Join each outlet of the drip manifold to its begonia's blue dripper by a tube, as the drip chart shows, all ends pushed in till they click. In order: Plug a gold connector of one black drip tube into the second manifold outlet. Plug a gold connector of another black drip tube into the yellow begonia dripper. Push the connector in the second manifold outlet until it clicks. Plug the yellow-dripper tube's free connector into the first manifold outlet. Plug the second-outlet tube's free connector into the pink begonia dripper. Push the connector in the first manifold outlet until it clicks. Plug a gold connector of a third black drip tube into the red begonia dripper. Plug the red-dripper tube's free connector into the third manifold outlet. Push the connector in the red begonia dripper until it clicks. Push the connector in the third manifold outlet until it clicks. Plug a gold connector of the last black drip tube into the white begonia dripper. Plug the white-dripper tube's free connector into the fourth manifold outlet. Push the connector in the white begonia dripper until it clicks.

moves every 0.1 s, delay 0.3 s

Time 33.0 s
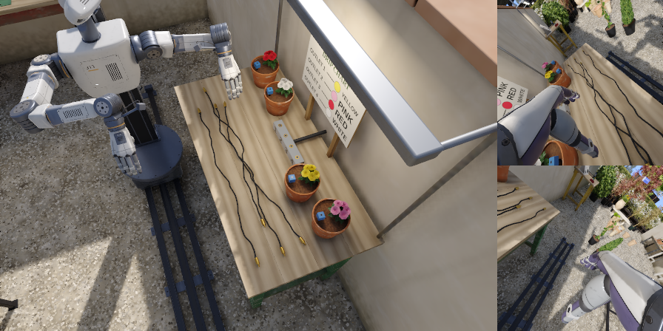C560 R393757409500600500535500406096t515488623i521606624m504606625r487607622l472604602e303728435 L476757501500600500465500594096t515512623i521394624m504394625r487393622l472396602e464764585

hold
R500498500 L500498500
R500494500e500494500 L500494500e500494500
R500488500e500488500 L500488500e500489500
R500482500e500482500 L500482500e500482500
R500478501e500478500 L500478500e500478500
R500472500e501474501 L500472500e501473500
R500471500e501474501 L500472500e501473499
R500474500e500476500 L500475500e501475499
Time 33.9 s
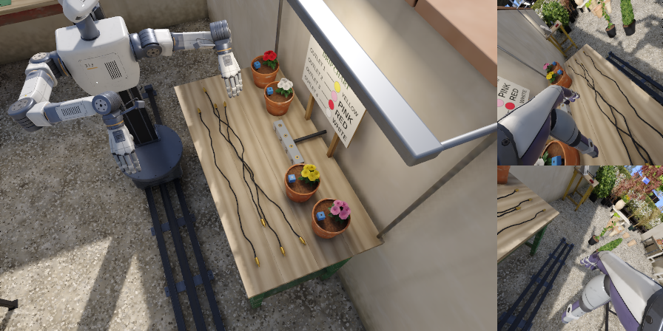C560 R393752409500600500535500406096t515488623i521606624m504606625r487607622l472604602e303722435 L476752501500600500465500594096t515512623i521394624m504394625r487393622l472396602e465757585

R500477500e500477500 L500477500e500477500
R500479500e500478500 L500478500e500478500
R500480500e500479500 L500479500e500479500
R500478500e500478500 L500478500e500478500
R500478500e500477500 L500478500e500477500
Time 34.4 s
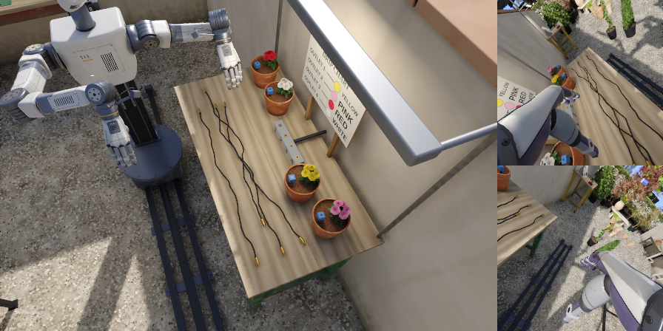C560 R393738409500600500535500406096t515488623i521606624m504606625r487607622l472604602e303710435 L476739501500600500465500594096t515512623i521394624m504394625r487393622l472396602e465745584

R500479500e500479500 L500479500e500479500
R500480500e500480500 L500479500e500479500
R500479500e500480500 L500479500e500479500
R500480500e500480500 L500480500e500480500
R500480500e500480500 L500481500e500481500
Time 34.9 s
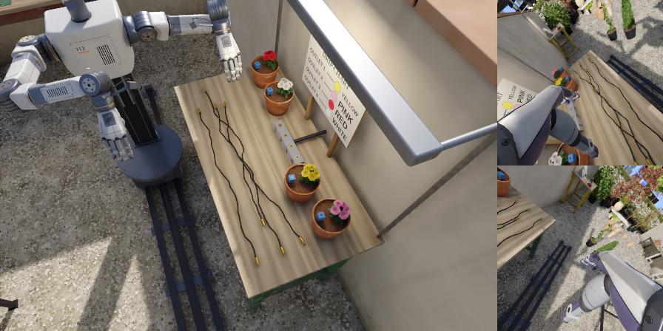C560 R393729409500600500535500406096t515488623i521606624m504606625r487607622l472604602e303700435 L476729501500600500465500594096t515512623i521394624m504394625r487393622l472396602e465735584

R500481500e500480500 L500481500e499481500
R500479500e500479500 L500479500e499479500
R500477500e500477500 L500477500e500477500
R500477500e500477500 L500477500e500477500
R500478500e500477500 L500478500e500478500
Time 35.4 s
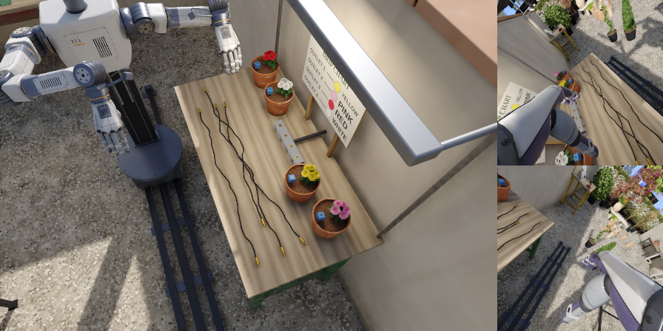C560 R393720409500600500535500406096t515488623i521606624m504606625r487607622l472604602e303690435 L476720501500600500465500594096t515512623i521394624m504394625r487393622l472396602e465726584

R500480500e500478500 L500479500e499479501
R500483500e499480499 L500483500e499481501
R500488500e499486499 L500488500e498487501
hold
hold
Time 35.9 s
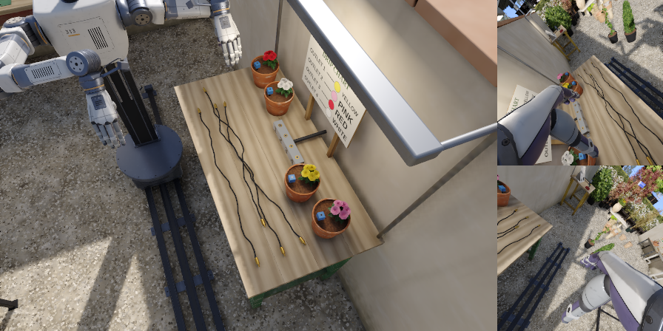C560 R393709409500600500535500406096t515488623i521606624m504606625r487607622l472604602e303680435 L476709501500600500465500594096t515512623i521394624m504394625r487393622l472396602e465715585

hold
hold
hold
hold
B501500501
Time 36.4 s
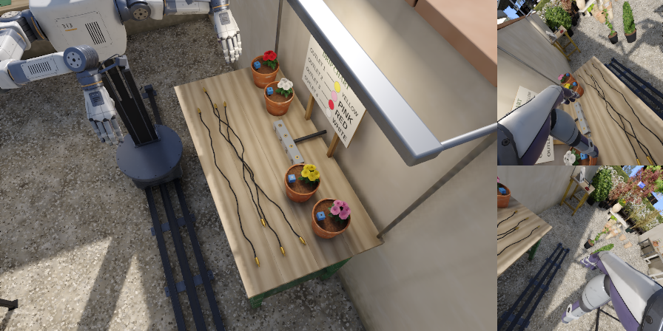C560 R393707409500600500535500406096t515488623i521606624m504606625r487607622l472604602e303678435 L476707501500600500465500594096t515512623i521394624m504394625r487393622l472396602e464714585

B503500506
B506500513
B510500520
B515500527
B519500533
B523499540
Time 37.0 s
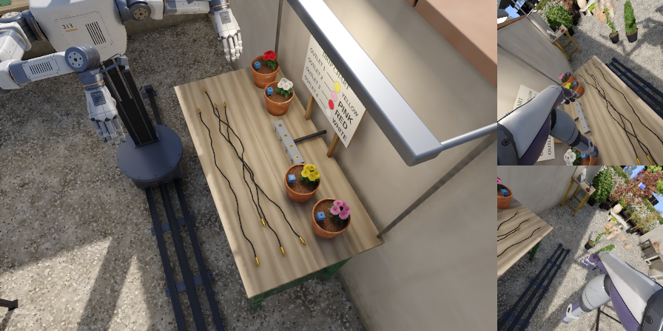C560 R398707410500600500538500407096t515488623i521606624m504606625r487607622l472604602e307678432 L478707504500600500462500592096t515512623i521394624m504394625r487393622l472396602e464714587

B527498546
B531497552
B535496558
B539494563
B543491568
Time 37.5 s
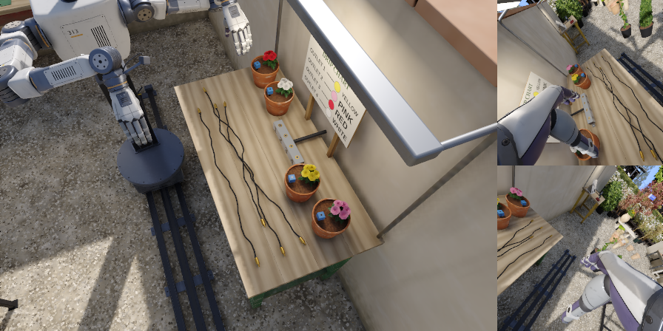C560 R422707410500600500551500414096t515488623i521606624m504606625r487607622l472604602e329678419 L487707515500600500449500586096t515512623i521394624m504394625r487393622l472396602e461714595

B547487573
B549484577
B552481580
B554477583
B555472585
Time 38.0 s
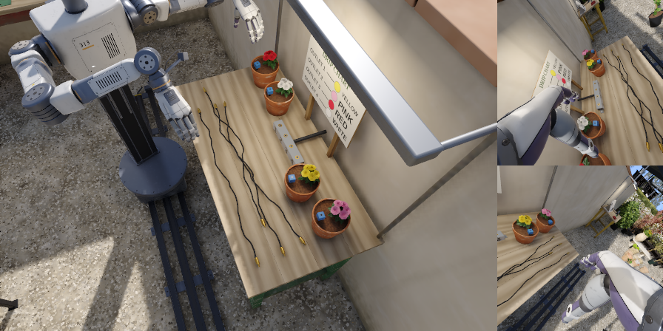C560 R459707414500600500570500429096t515488623i521606624m504606625r487607622l472604602e367678400 L497707532500600500429500571096t515512623i521394624m504394625r487393622l472396602e452714603

B555467588
B554463589
B553460590
B551456591
B546453590
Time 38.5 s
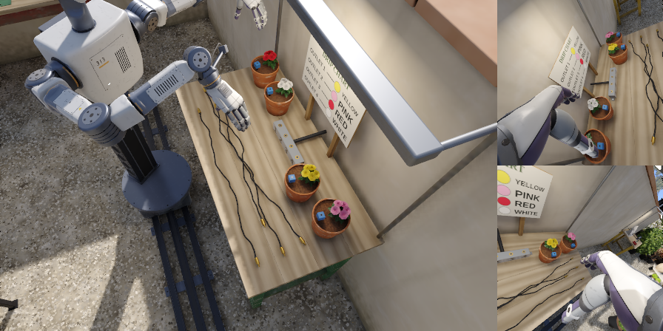C560 R496707425500600500589500453096t515488623i521606624m504606625r487607622l472604602e412678384 L497707548500600500411500546096t515512623i521394624m504394625r487393622l472396602e432714603

B542451589
B539450588
B535450586
B530449585
B524451581
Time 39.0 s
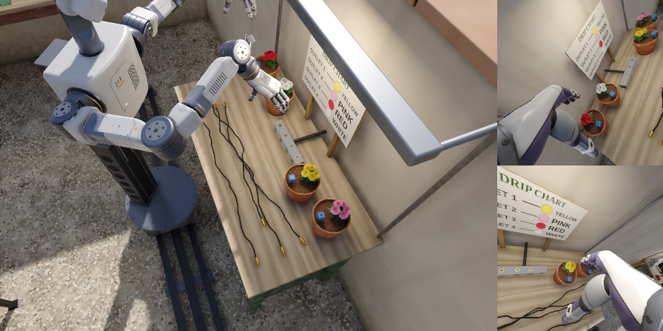C560 R521707442500600500599500484096t515488623i521606624m504606625r487607622l472604602e454678376 L482707559500600500401500516096t515512623i521394624m504394625r487393622l472396602e404714591

B520453577
B517456574
B513458569
B509462564
B507466559
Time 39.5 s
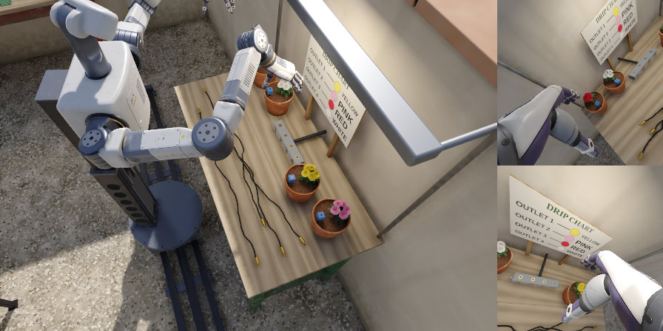C560 R528707460500600500599500512096t515488623i521606624m504606625r487607622l472604602e483678379 L458707562500600500401500487096t515512623i521394624m504394625r487393622l472396602e374714570

B505470554
B503473549
B501477542
B501482535
B501486528
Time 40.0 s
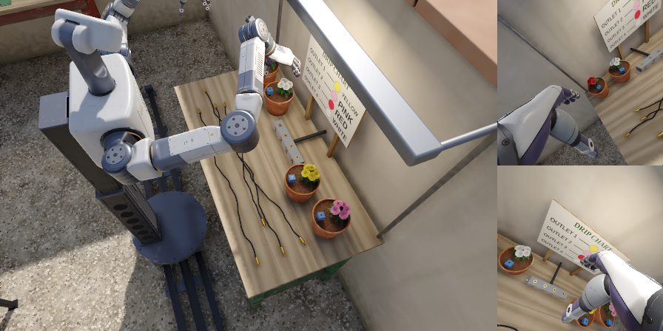C560 R526707474500600500595500531096t515488623i521606624m504606625r487607622l472604602e497678386 L438707560500600500405500469096t515512623i521394624m504394625r487393622l472396602e352714551

B500489522
B499492515
B500496508
hold
hold
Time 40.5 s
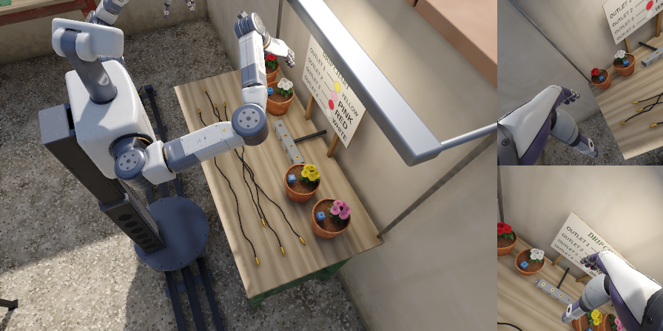C560 R521707482500600500591500541096t515488623i521606624m504606625r487607622l472604602e502678390 L424707558500600500409500458096t515512623i521394624m504394625r487393622l472396602e341714541

hold
Lm500502500
Li498500500m500519499r500511501l500502501
Li496500500m500544485r500542494l502524507
Li495500500m502555462r502563467l506554496
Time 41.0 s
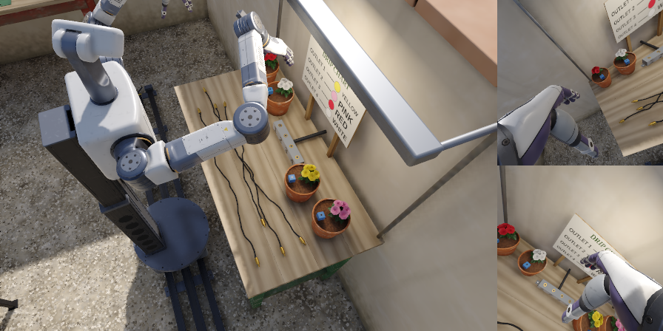C560 R521707482500600500591500542096t515488623i521606624m504606625r487607622l472604602e502678390 L424707558500600500409500458096t515512623i521394624m504394625r487393622l472396602e341714541

Lm502541456r503551448l507561468
Li498500500m502518469l505539455
Ll501511465
Lm500501494l500499484
Lm500500495r500500495l500499494
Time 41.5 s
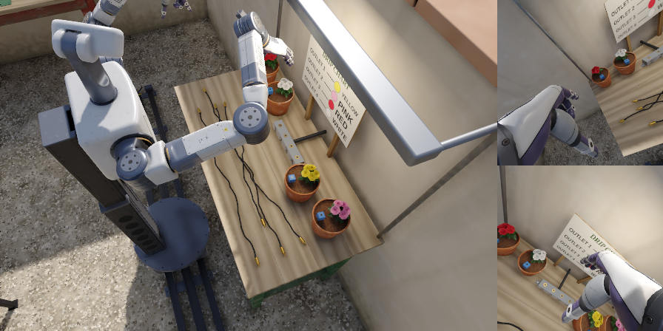C560 R521707482500600500591500542096t515488623i521606624m504606625r487607622l472604602e502678390 L423707558500600500409500458072t515512623i516396624m506455585r490459581l478459587e341714541

Rm500498500 Ll501500497
Ri498500500m500481499r500489501l500498501
Ri496500500m500456485r500458494l502476507
Ri495500500m502445462r502437467l506446496
Rm502459456r503449447l507439468
